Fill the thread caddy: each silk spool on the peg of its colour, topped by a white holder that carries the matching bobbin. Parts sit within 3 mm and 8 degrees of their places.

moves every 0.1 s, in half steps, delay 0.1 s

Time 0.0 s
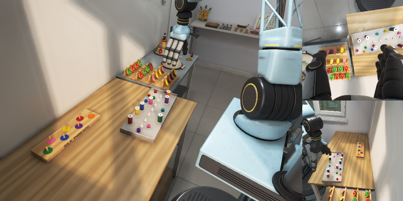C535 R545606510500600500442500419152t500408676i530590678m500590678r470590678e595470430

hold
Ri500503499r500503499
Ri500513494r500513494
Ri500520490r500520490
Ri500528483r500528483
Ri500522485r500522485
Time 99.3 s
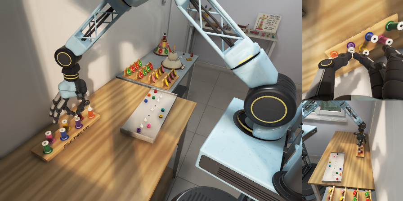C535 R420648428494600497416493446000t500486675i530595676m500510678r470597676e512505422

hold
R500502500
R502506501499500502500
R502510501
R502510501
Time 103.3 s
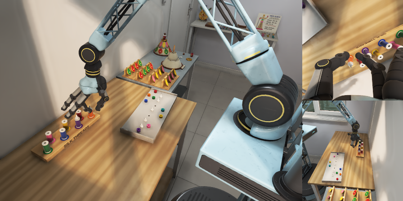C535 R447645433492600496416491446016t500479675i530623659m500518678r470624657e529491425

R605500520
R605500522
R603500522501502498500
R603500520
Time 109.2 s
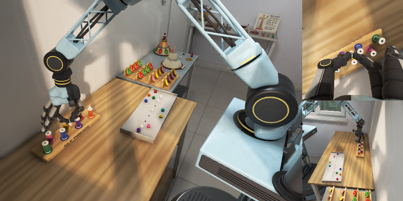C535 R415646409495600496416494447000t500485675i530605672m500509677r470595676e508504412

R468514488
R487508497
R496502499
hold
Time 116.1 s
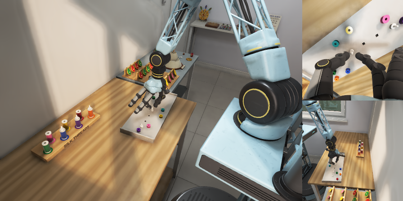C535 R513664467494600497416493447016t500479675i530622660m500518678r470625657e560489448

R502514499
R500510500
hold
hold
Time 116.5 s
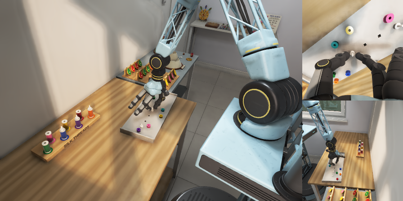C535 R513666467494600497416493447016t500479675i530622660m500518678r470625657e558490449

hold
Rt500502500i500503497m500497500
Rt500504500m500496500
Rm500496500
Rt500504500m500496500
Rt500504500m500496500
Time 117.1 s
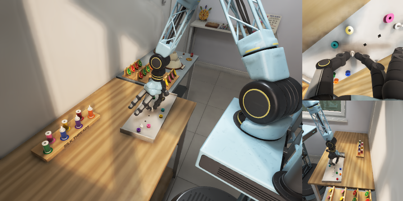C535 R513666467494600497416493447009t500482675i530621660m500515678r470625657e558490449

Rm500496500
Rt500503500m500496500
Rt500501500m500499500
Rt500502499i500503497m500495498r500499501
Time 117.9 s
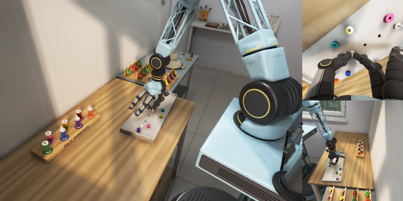C535 R513666467494600497416493447000t500486675i530613666m500510677r470618662e558490449

R500480500i500496503r500492506
R499460498r500492505
R495434497i500497502r500492505
R484418496r500492505
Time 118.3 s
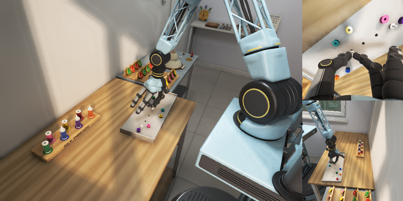C535 R513657467494600497416493447000t500486675i530609669m500510677r470608669e563485445

R464414491498498501500r500492505
R440430485i500499500r500492505
R418452480499496498500
R402476474499496498500i500497501
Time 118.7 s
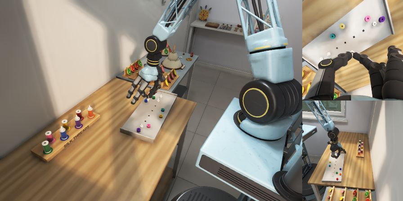C535 R501642464494600497417493445000t500486675i530607671m500510677r470599675e565479437

R395492472500496500500i500494503r500499500
R395500472498496501500i500493504
R397500472498496501500i500493504r500499500
R395500472501496502500i500494503r500498501
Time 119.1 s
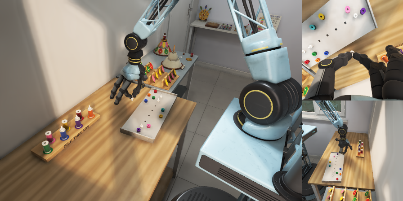C535 R479641458495600495418493443000t500486675i530600674m500510677r470598675e552484436

R395500472501496502500
R397500472500496500500r500497501
R395500472501496502500i500498501
R395500472501496502500
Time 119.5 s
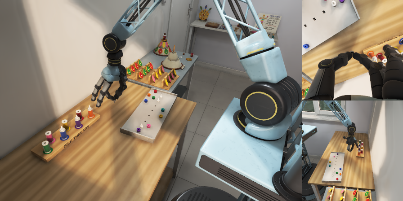C535 R456641452495600496420493441000t500486675i530596676m500510677r470594676e539490435

R397500472501494502500
R395502472
R395500472501496502500
R402508474500496500500
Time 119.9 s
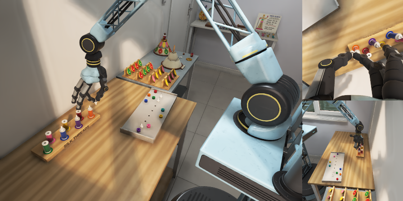C535 R434641446495600496422493438000t500486675i530595676m500510677r470594676e525499433

R413522478500496500500
R433530481
R455528487501498502500
R478520494
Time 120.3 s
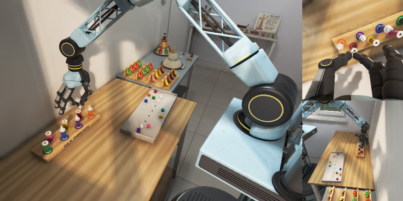C535 R419647442496600495423494436000t500486675i530595676m500510677r470594676e514510432

R491510498
hold
R502498501501500502500
hold
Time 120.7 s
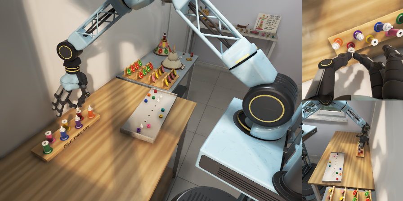C535 R418648442495600496423493436000t500486675i530595676m500510677r470594676e514511432

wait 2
R500500500
R500504500
R500506500501500502500
R500510500
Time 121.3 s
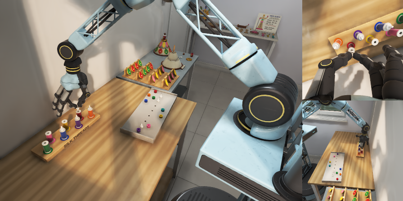C535 R418648442495600496423493436000t500486675i530595676m500510677r470594676e514511432

R500510500
R500512500
R500512500
R502510499
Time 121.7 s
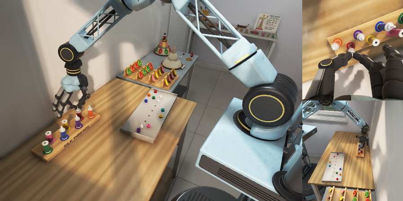C535 R418651442494600496423493436000t500486675i530595676m500510677r470594676e513512432

R500510500
R500508500
hold
hold
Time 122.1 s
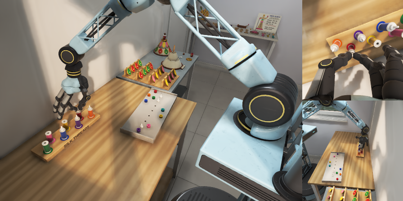C535 R418652442494600496423493436000t500486675i530595676m500510677r470594676e512512432

Ri500499500m500489496
Rt500504498m500494498
Rt500499500i500501500m500499500
Ri500501500m500500499
Rt500499500m500501500
Rt500499500
Rt500498500m500501500
Rt500495500i500503498m500506500r500504498
Rt500493500i500515491m500507500r500516492
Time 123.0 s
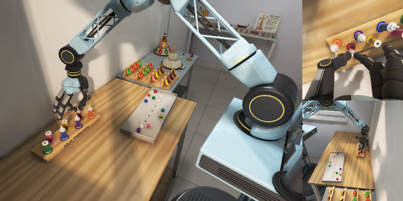C535 R418653442494600496423493436006t500483675i530596676m500513678r470595676e512513432

Rt500493500i500521487r500517491
Rt500497500i500519488m500502500r500516490
R501492502t500500501i500514490r500514490
R501482502i500510492r500513490
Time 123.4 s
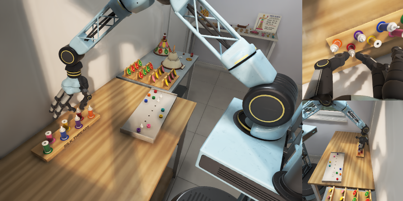C535 R418652442494600496423493436017t500478675i530618663m500518678r470615665e513512432

R502472501
R504468501t500501500r500505496
R517474508
R534486518i500501499r500501499
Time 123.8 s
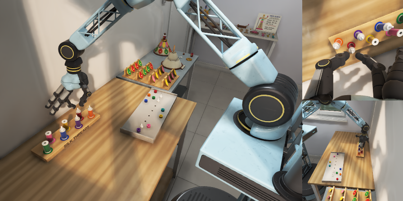C535 R419646443494600496423493436016t500479676i530624658m500518678r470624657e515508432

R558496532499502498500
R578500543499504498500
R590500550500504500500r500502498
R597500553r500503497
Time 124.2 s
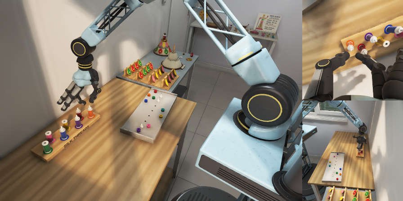C535 R435646451494600496422493438016t500479676i530624657m500518678r470622659e525502436

R597498553500504500500
R597500553
R597500553499504498500
R597500555r500504496
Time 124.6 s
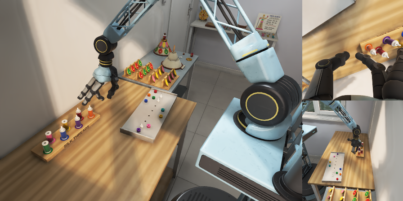C535 R455646462494600496421493440016t500479676i530624657m500518678r470622659e538495441

R597500555499504498500
R597500555
R597506553499504498500
R595514553
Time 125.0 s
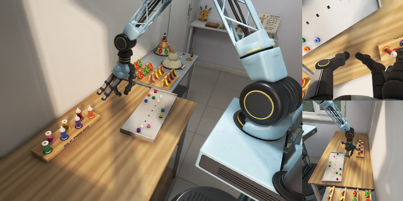C535 R476647474494600496419493442016t500479676i530624657m500518678r470622659e551491446

R595520553500504500500
R597524553
R597526555500504500500
R597528553499504498500
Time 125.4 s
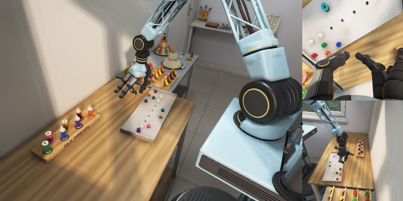C535 R497651485494600496418492443016t500479676i530624657m500518678r470622659e562491452

R597526553
R597526553499504498500
R592526550
R580526545500502500500
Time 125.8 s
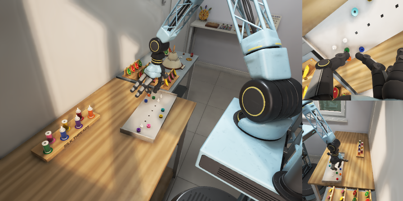C535 R517657497494600496416493446016t500479676i530624657m500518678r470622659e573493459

R561520533502502499500
R539512523
R520506511
hold
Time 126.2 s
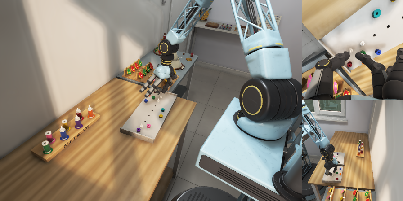C535 R527660502494600496416493446016t500479676i530624657m500518678r470622659e579495462

hold
hold
R500508500
R500518500
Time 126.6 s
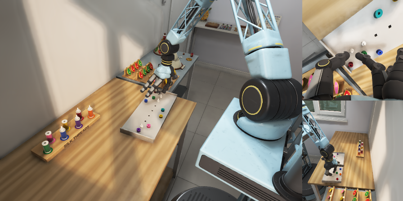C535 R527661502494600496416493446016t500479676i530624657m500518678r470622659e578495462

R500522500
R500520500
R500514500
R498508501
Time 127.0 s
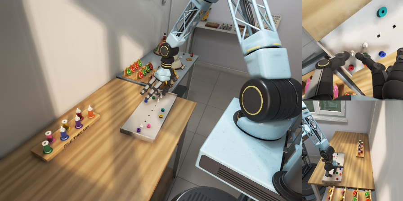C535 R527665502494600496416493446016t500479676i530624657m500518678r470622659e577498464

R499504498
hold
R500500500
hold
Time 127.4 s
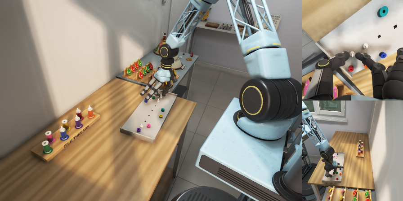C535 R527666502494600496416493446016t500479676i530624657m500518678r470622659e576498464

Rt500502500r500503498
Rt500505500m500496501
Rt500505500
Rt500505500m500495500
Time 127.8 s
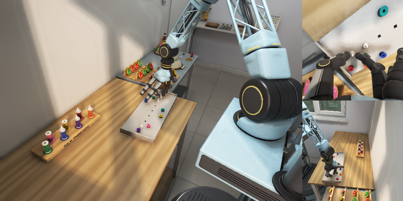C535 R527666502494600496416493446010t500482676i530624657m500516679r470624657e576498465

Rt500505500m500494500
Rt500505500m500494500
Rt500505500m500494500
Rt500502499m500496498r500500501
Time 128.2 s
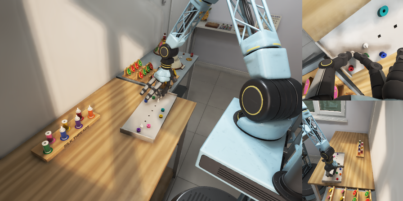C535 R527666502494600496416493446002t500486677i530624657m500512679r470625657e576498464

Rt500506497i500495504m500491495r500495504
Rt500509495i500493506m500486492r500493506
R500498500i500492506m500486493r500490509
R500488500t500510496i500492506m500485494r500493505
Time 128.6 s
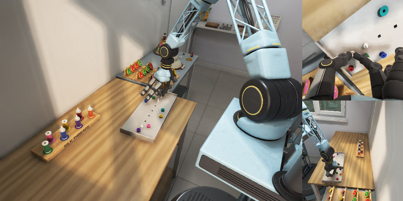C535 R527666502494600496416493446000t500487675i530618662m500511678r470615665e576498464

R499472498i500492506r500495504
R498446499i500492505r500494504
R493424496i500492505r500493505
R477416485i500492505r500495503
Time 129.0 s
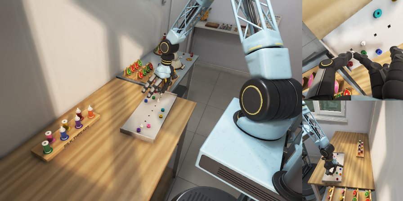C535 R526655502494600497416493446000t500487676i530608669m500511678r470608670e580492459

R459422472t500509496i500492505m500485493
R437444457498498501500i500492504r500501499
R421468445i500491504
R412488441500496500500
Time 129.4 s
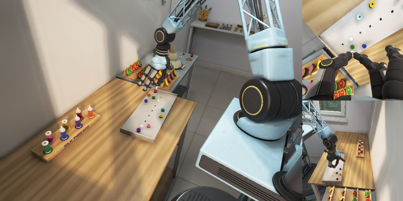C535 R514643493494600496416493446000t500487676i530599674m500511678r470602674e576485450

R407498438
R407500438498496501500
R407500438
R407500438500498500500
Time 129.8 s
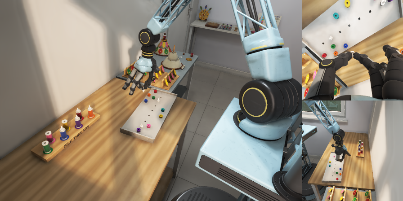C535 R494642480494600496418493444000t500487676i530595675m500511678r470603673e563485446

R406500436500496500500
R408500436
R409500439
R409500437501496502500
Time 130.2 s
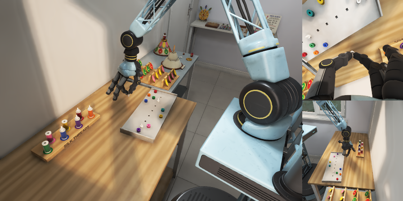C535 R474642467495600496419493442000t500487676i530595675m500511678r470603673e550488441

R407500438e446520485
R407498438500496500500
R407500438
R406500436499498502500
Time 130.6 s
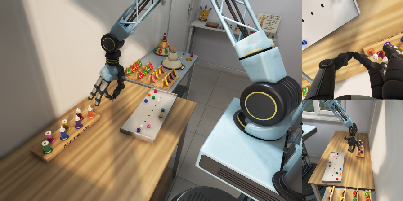C535 R454642453495600496420494440000t500487676i530595675m500511678r470603673e538492437

R409500437499496502500
R409498439
R407500438
R406500436501498502500
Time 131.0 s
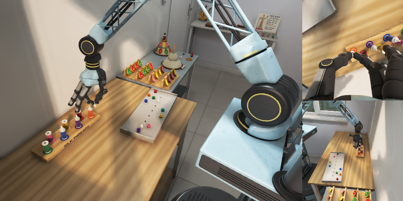C535 R434642440495600495421493439000t500487676i530595675m500511678r470603673e525498431

R409500439501496502500
R412500441500496500500
R414502442
R429510453501498502500
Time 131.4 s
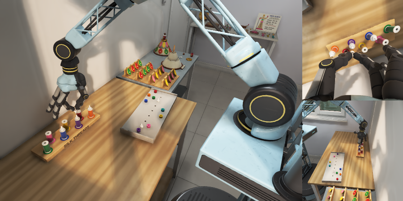C535 R415642427495600495423493437000t500487676i530595675m500511678r470603673e513506425

R449520466
R472524481501498502500
R487522491
R497514497
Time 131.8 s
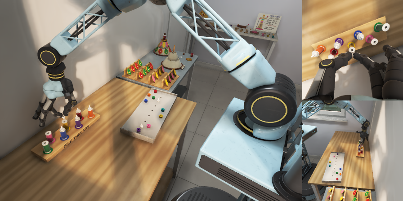C535 R408647422495600495423493436000t500487676i530595675m500511678r470603673e506512422

R500504500
hold
hold
R501500502
R501504504
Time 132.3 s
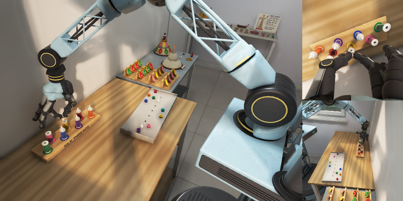C535 R408648422494600495424493436000t500487676i530595675m500511678r470603673e506513422

R503508503
R502510501
R500510500
R500510500
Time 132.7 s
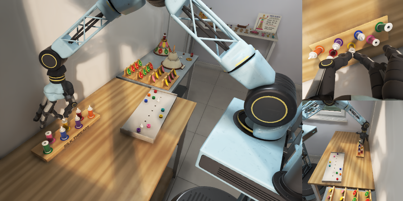C535 R408649422494600495424493436000t500487676i530595675m500511678r470603673e506514423

R500512500
R502512499
R500510500
R500506500
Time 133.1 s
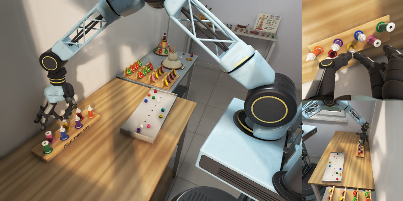C535 R408652422494600495424493436000t500487676i530595675m500511678r470603673e505515423

hold
hold
Rt500506498i500499501m500489496r500503498
Rt500502499i500500501m500497499r500501499
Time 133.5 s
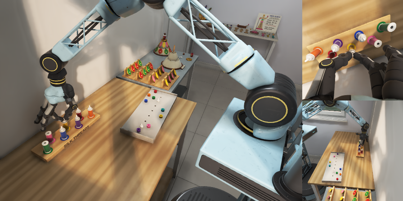C535 R408652422494600495424493436000t500487676i530595675m500511678r470603673e505515423

Rt500499500i500500499m500501500r500501500
Ri500500499
Rt500499500
Rt500499500i500501500m500501500
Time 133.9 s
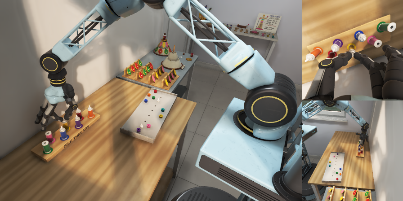C535 R408652422494600495424493436004t500486676i530595675m500512678r470603674e505515423

Rt500496500i500504499m500504500r500502499
Rt500493500i500511495m500507500r500510494
Ri500516491m500505500r500512491
Rt500497500i500516490r500512491
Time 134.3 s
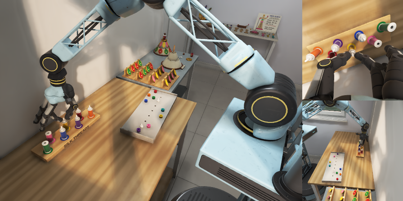C535 R408652422494600495424493436014t500480676i530605671m500518678r470610669e505515423

Ri500515490r500508494
Ri500511492
R500498500i500508494r500505496
R500488500i500506495r500505496
